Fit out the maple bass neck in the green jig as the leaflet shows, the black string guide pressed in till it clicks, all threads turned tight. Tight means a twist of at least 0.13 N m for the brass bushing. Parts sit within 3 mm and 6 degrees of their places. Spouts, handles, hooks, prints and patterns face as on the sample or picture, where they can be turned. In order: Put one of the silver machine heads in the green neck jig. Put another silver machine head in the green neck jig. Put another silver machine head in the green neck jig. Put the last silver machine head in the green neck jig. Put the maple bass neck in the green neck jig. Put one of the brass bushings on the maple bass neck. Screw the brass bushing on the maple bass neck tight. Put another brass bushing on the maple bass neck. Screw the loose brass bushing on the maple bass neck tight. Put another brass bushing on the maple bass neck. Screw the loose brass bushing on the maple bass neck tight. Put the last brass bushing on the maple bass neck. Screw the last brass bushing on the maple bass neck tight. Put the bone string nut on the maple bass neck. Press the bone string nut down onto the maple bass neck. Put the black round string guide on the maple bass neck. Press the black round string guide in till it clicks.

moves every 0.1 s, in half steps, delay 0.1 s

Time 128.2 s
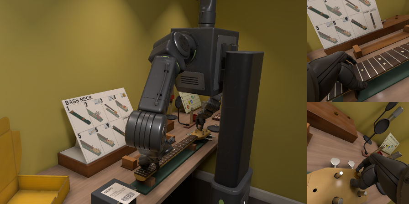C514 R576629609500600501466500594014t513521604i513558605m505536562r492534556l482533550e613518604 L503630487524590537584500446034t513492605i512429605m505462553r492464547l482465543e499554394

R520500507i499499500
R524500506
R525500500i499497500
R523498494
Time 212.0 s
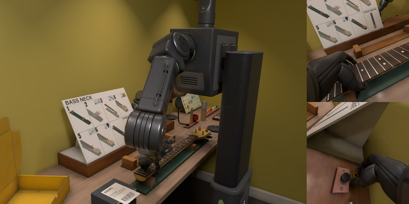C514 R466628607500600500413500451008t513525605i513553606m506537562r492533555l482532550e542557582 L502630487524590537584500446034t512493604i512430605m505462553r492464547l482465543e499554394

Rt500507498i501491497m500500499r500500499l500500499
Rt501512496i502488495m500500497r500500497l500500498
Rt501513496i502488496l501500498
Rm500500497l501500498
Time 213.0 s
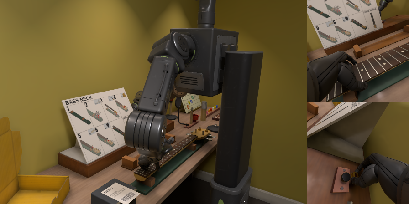C514 R466628607500600500413500451006t513526604i513551605m506537555r492533550l482533545e542557582 L502630487524590537584500446034t512493604i512430605m505462553r492464547l482465543e499554394

R502490500
R502472500
R508452500500504500500m500501498r500501499l500501499
R520436499500510500500
R541436498500520500500
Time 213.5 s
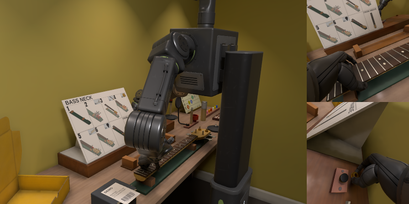C514 R466626607500600500413500451006t513526604i513551605m506537554r492533549l482533544e544558583 L502630487524590537584500446034t512493604i512430605m505462553r492464547l482465543e499554394

R564448494498532500500
R584466491498542500500r500501499l500501499
R595482490498550500500
R599492491498552500500
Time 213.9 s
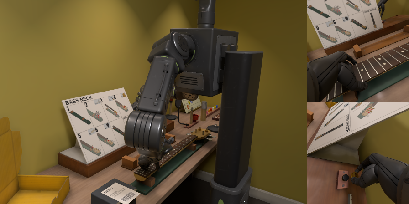C514 R474617607501600500407501463006t513526604i513551605m506538552r492534548l482534544e559564584 L502630487524590537584500446034t512493604i512430605m505462553r492464547l482465543e499554394

R599498491500554502500e624534470
R599500493500554502500r499501500l500501500e616528462
R599500493500554500500
R599500493500554500500
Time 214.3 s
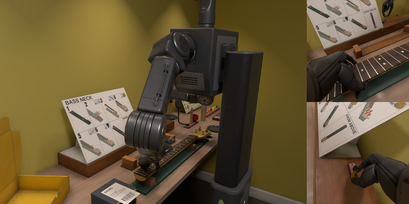C514 R488616605500600500400500490006t513526604i513551605m506538552r492535547l482535543e579569581 L502630487524590537584500446034t512493604i512430605m505462553r492464547l482465543e499554394

R599502493500554500500
R601502492500552500500
R601502492500552500500
R601502492500552500500
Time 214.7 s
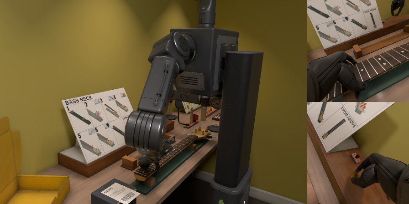C514 R503616604500600500402500518006t513526604i513551605m506538552r491536547l482535543e594572573 L502630487524590537584500446034t512493604i512430605m505462553r492464547l482465543e499554394

R601502492500554500500
R601502492500554500500
R601502492500554498500
R601502492500554498500
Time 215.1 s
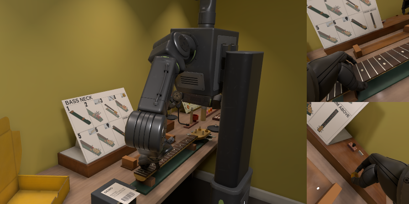C514 R518616603499600500411500545006t513526604i513551605m506538552r491536547l482535543e607572562 L503630487524590537584500446034t512493604i512430605m505462553r492464547l482465543e499554394

R599502493500554498500e542502398 Lt501485499
R599502493500554498500
R599504493501554498500
R599504493501554498500
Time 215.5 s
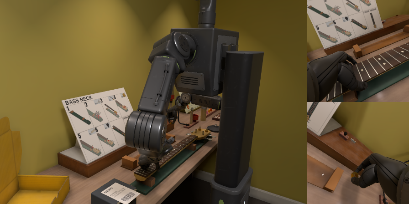C514 R532617602499600499424500565006t513526604i513551605m506538552r491536547l482535543e614572548 L503630487524590537584500446034t512492604i512429605m505462553r492464547l482465543e499554394

R599504491501554498500
R599504491500554498500e530480424
R599504491500554498500e541470444
R599504491500552500500e544466456
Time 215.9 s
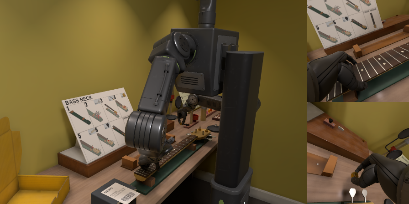C514 R549617601500600500449500586006t513526604i513551605m506538552r491536547l482535543e618571533 L503630487524590537584500446034t512492604i512429605m505462553r492464547l482465543e499554394

R597506493500552500500e541464458
R587512494500546500500e538466470
R569520495500536498500e531472486
R547522496500524498500e524480498
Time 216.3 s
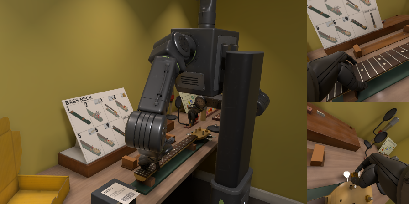C514 R562617600499600500471500596006t513526604i513551605m506538552r491536547l482535543e625566527 L503630487524590537584500446034t512492604i512429605m505462553r492464547l482465543e499554394

Re515488502
hold
hold
hold
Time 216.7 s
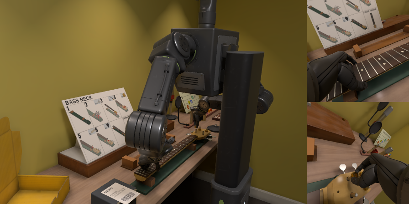C514 R569620600500600500484500599006t513526604i513551605m506538552r491536547l482535543e628563526 L503630487524590537584500446034t512492604i512429605m505462553r492464547l482465543e499554394

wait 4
R498502500
hold
hold
R498500500
hold
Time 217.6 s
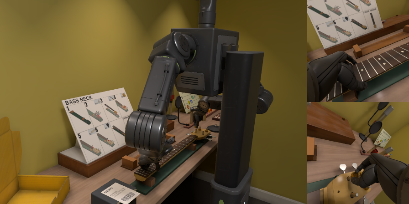C514 R569621600500600500484500599006t513526604i513551605m506538552r491536547l482535543e628563526 L503630487524590537584500446034t512492604i512429605m505462553r492464547l482465543e499554394

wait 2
R502504500
R504508499
R504512499
R504514499
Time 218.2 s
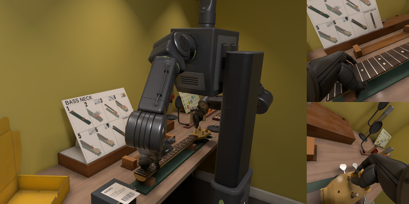C514 R569621599500600500484500599006t513526604i513551605m506538552r491536547l482535543e627563526 L503630487524590537584500446034t512492604i512429605m505462553r492464547l482465543e499554394

R502514500
R500514500
R500514500
R500514500
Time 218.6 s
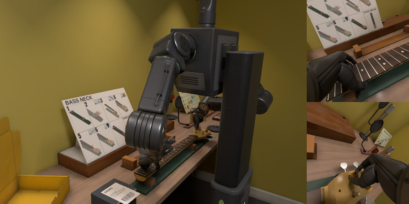C514 R569623599500600500484500599006t513526604i513551605m506538552r491536547l482535543e627563526 L503630487524590537584500446034t512492604i512429605m505462553r492464547l482465543e499554394

R500514500
R500514500
R500514500
R500514500
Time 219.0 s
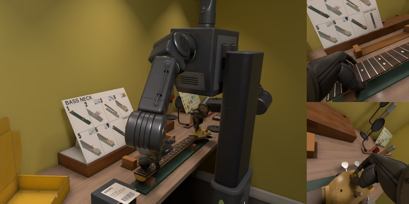C514 R569626599500600500484500599006t513526604i513551605m506538552r491536547l482535543e626564526 L503630487524590537584500446034t512492604i512429605m505462553r492464547l482465543e499554394

R500514500
R500514500
hold
hold
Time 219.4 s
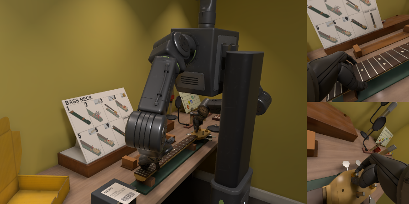C514 R569628599500600500484500599006t513526604i513551605m506538552r491536547l482535543e625565526 L503630487524590537584500446034t512492604i512429605m505462553r492464547l482465543e499554394

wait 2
Rt501509497i502491497
Rt500503499i500497499
Rt500499500i500501500
Rt500499500
Rt500498500i500501500
Rt500497500i500502500
Rt500496500i500503500
Rt500498500
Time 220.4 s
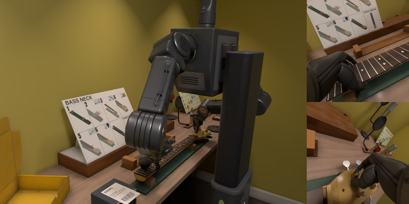C514 R569628599500600500484500599010t513523604i513554606m506538552r491536547l482535543e625565526 L503630487524590537584500446034t512492604i512429605m505462553r492464547l482465543e499554394

Ri500503499m500499504r500499503l500500502
Rm500498506l501498504
R500500498i500501500m500499507r501498504l501497504
R488500487500502500500m499500505r500499505l500498504e504498501
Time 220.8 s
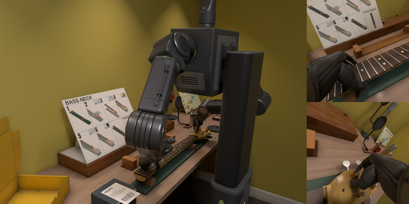C514 R569628599500600500484500599013t513521604i513557605m506536557r491535550l482534546e625565526 L503630487524590537584500446034t512492604i512429605m505462553r492464547l482465543e499554394

R481498476m499500504l500500502e507496502
R486498479m500500502l500500502e511492503
R501500487m500500502r500500502e513490503
R512500499500500502500e515488502
